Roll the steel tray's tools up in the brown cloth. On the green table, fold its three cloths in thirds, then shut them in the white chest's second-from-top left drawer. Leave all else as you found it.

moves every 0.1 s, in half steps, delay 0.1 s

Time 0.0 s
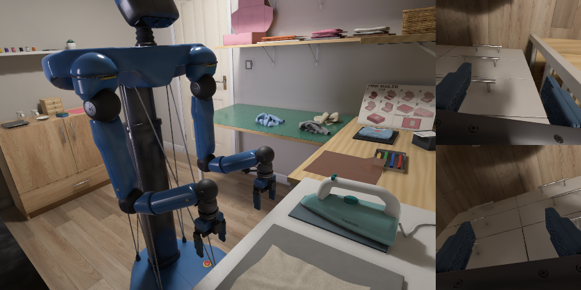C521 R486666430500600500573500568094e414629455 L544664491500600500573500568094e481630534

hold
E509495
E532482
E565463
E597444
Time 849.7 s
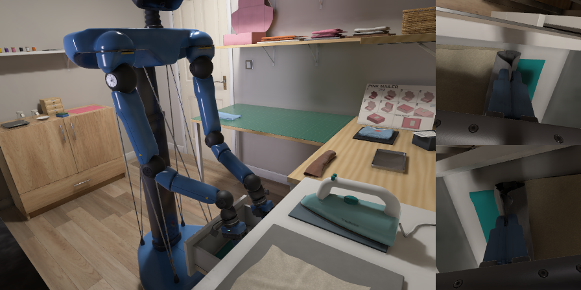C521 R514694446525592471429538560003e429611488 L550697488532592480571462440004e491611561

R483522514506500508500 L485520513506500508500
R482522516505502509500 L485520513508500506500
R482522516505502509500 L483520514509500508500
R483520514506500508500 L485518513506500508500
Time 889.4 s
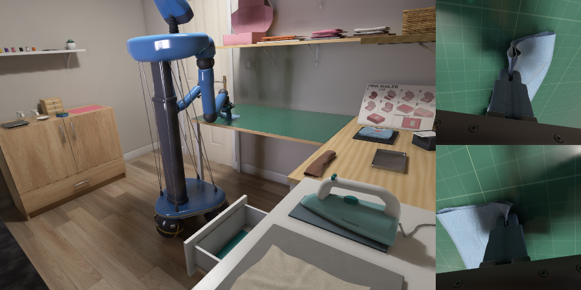C521 R520643774521595522434531431003e482613690 L483628805533594512562469572003e406613760

hold
R500496500
R500494500
R500492500
R500492500
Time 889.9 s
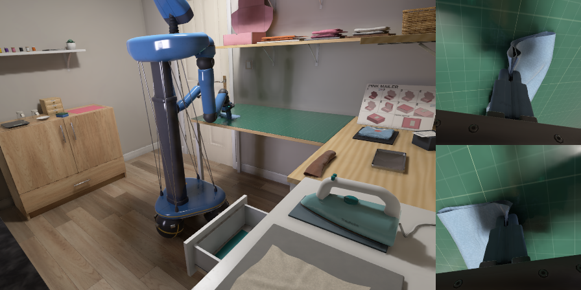C521 R520642774521595522434531431003e482613690 L483628805533594512562469572003e406613760

hold
hold
hold
R501490502 L498502501503498503500
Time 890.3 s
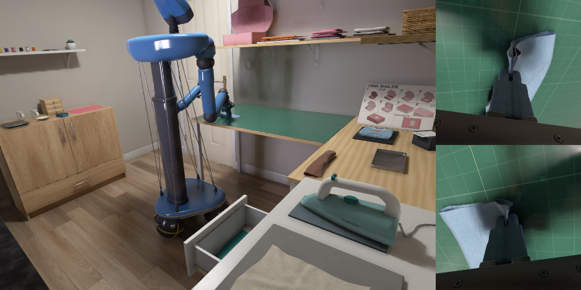C521 R520641774521595522434531431003e482613690 L483628805533594512562469572003e406613760

R503482500500498500500 L497506503505498506500
R504478502 L497508503505498506500
R504480502 L497508503505498506500
R504480502500498500500 L497506503505498506500
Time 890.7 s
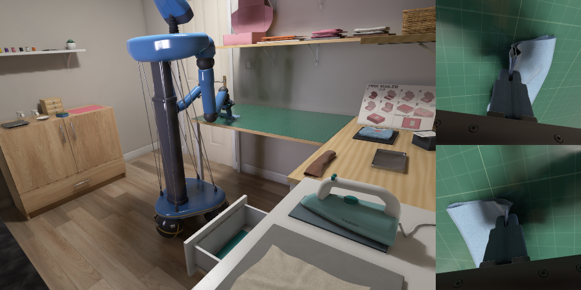C521 R520637774521595523435531430003e482613692 L483629806529594515562469572003e406613760

R503480500 L497506503505496506500
R503488500
L499500498501500502500
hold
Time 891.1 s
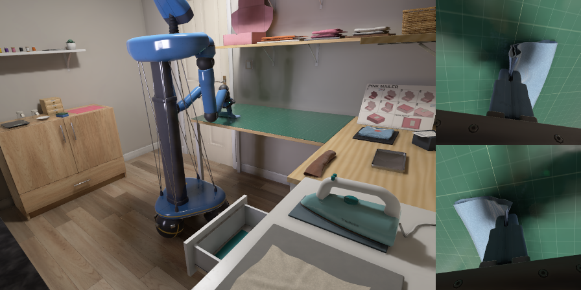C521 R521634774521595523436531430003e483613693 L482630806525595519562469572003e406613760

hold
R501484502502498499500 L501490504504498499500
R504470505505498496500 L504478507507498499500
R505464506505498496500 L506474508507498499500
